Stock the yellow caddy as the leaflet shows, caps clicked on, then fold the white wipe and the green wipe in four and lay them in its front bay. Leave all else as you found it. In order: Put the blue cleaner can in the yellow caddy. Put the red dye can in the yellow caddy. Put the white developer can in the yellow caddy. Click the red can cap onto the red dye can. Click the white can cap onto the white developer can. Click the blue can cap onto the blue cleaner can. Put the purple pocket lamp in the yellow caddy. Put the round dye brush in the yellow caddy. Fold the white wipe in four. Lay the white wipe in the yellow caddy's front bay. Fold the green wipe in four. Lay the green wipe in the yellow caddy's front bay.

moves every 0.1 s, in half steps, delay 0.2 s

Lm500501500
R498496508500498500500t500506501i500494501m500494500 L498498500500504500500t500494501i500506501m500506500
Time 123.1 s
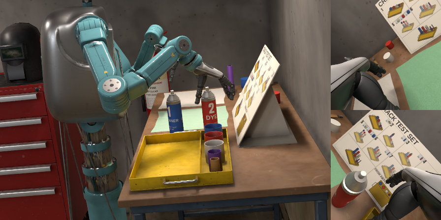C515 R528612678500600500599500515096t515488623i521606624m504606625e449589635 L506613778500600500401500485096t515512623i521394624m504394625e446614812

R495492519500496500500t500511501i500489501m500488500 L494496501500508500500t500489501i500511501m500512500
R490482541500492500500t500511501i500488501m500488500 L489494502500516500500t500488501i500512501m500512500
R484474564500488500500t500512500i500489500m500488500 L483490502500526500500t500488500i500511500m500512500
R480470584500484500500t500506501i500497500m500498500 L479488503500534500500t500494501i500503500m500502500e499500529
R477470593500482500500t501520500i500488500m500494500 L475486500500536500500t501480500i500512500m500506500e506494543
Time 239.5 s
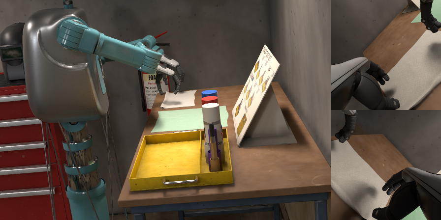C515 R487632807500600500600500504049t515515625i521579625m504579626e472582733 L493632854500600500402500522051t515486625i521420626m504420626e402593882

R498504524500460500500 L516502477500540500500
R498502524500460500500 L514502477500538500500
R499502522502462500500 L514502477500538500500
R499502522502462500500 L514502477500540500500
R499502522500460500500e498510489 L514502477500540500500
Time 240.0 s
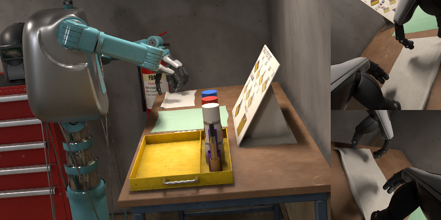C515 R486633814500600499591500542056t515511624i521582625m504583626e475578730 L498633848500600500418500558056t515489625i521418626m504418626e411592880

R499502522500460500500 L514502477500538500500
R497504522502460500500 L513504479500538500500
R497502522502462500500 L513504479500540500500
R499502522500462500500 L514502477500540500500
R498502524500460500500 L514502477500538500500
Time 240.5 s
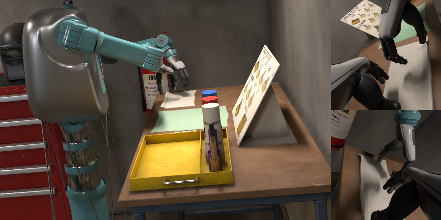C515 R486634820500600500570500572056t515511624i521582625m504583626e476579729 L501634842500600500444500583056t515489625i521418626m504418626e422591875

R498502524500460500500 L516502477500538500500
R496502524502460500500 L516502477500540500500
R496502524502460500500 L514502477500540500500
R498502524500462500500 L514504477500538500500
R498502524500462500500 L514502477500536500500
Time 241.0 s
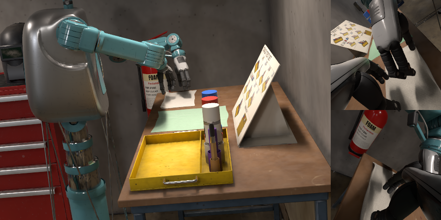C515 R485634826500600500540500592056t515511624i521582625m504583626e476576732 L505634836500600500477500597056t515489625i521418626m504418626e434588867

R497502522500464500500e493486527 L513502479500536500500
R498502516500472500500e495490521 L511502482500528500500
R499500512500482500500 L507500487502518500500
L503500495
hold
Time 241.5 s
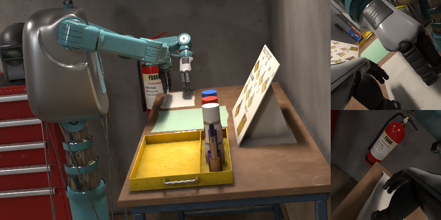C515 R485635831500600499513500599056t515511624i521582625m504583626e475573737 L508635830500600499505501600056t515489625i521418626m504418626e443584860

R500500500
hold
hold
R505512497500498500500 L498512500
R512522495 L497524497
R516536494 L497536497
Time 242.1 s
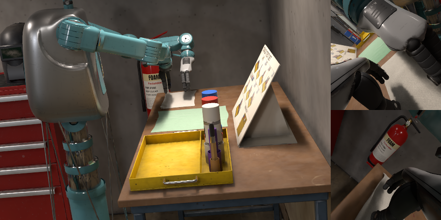C515 R485635832500600500509500600056t515511624i521582625m504583626e474574738 L508636830500600500508500600056t515489625i521418626m504418626e445584858

R516544494502500500500 L495542497
R509542496 L495540497
R502530499 L497530497499500498500
R500516500 L499516498
hold
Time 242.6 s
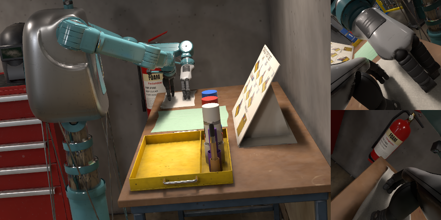C515 R488645830500600500509500600056t515511624i521582625m504583626e471579738 L507645829500600500508500600056t515489625i521418626m504418626e444587856

Lm500499500
Rt500501500
hold
Li500499499m500498500
R500504500 Lt500499499
R500506500t500505500i500495500m500495500 Lt500495500i500505500m500505500
Lm500505500
Ri500495500m500495500 Lt500495500
Rt500505500i500495500m500495500 Lt500495500i500505500m500505500
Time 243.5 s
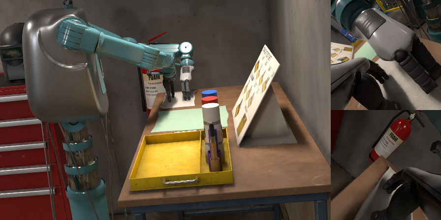C515 R488645831500600501509499600053t515511624i521580625m504580625e471579739 L507645829501600499508500600053t515488624i521420625m504420625e444587856

Ri500495500m500495500 Li500505500
Rt500505500i500495500m500495500 Lt500496500i500505500m500504500
Rt500505500i500495500m500495500 Lt500496500i500505500m500504500
Rt500505500i500495500m500495500 Lt500495500i500505500m500504500
Rt500505500i500495500m500495500 Li500505500m500504500
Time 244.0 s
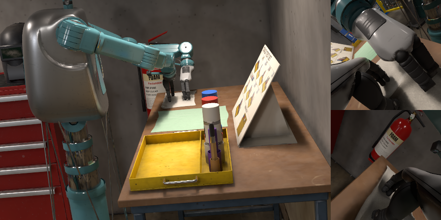C515 R488645831500600500508500600043t515515625i521572625m504573625e471579739 L507645828501600499508500600042t515483624i521426625m504427625e444587856

Rt501506500i500495500m500495500 Lt500495500i500505500m500504500
Rt501506500i500495500m500495500 Lt500495500i500505500m500504500
Rt501506500i500495500m500495500 Lt500495500i500506500m500504500
Rt500506500i500495500m500495500 Lt500495500i500506500m500504500
Rt500507500i500495500m500495500 Lt500495500i500506500m500504500
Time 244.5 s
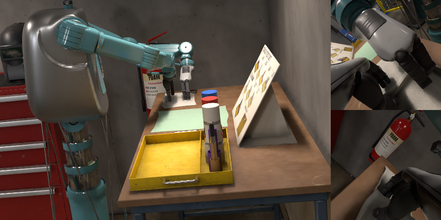C515 R488645830500600500508500600031t515519625i521564625m504565625e471579739 L507645828501600499508501600030t515478625i521433626m504433625e444587856

Rt500507500i500495500m500495500 Lt500495500i500506500m500504501
Rt500508500i500494500m500495500 Lt500494500i500506500m500504501
Rt501508500i500494500m500494500 Lt500494500i500507500m500505500
Rt501508500i500494500m500494500 Lt500494500i500507500m500506500
Rt501508499i500494499m500494499 Lt500494500i500507500m500506500
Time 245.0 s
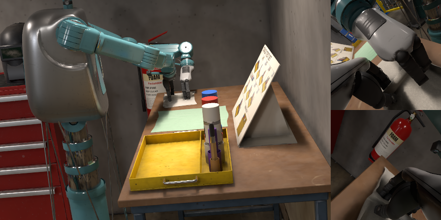C515 R488645830500600500508500600016t514526625i521556626m504557626e471579739 L507645828501600499508501600015t515471625i521441626m504440626e444587856

Rt500508499i500493499m500494500 Lt500494500i500508499m500506500
Rt500508499m500495500 Lt500494500i500508498m500506500
Rm500496500 Lm500506499
Rt501508498i500496499m500497499 Lt500496499i500502499
Rt502518494i499489496m501494497 Lt501486496i499509497m500504498
